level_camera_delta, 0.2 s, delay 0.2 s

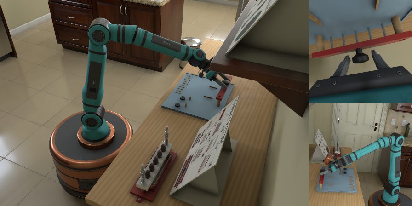R 416 852 1307, 76 53 -37, 43 0 90, 64. Base. Camera 948, 1 61 80, 100 -1 0

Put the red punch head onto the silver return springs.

R500501501500500500472 B500500500
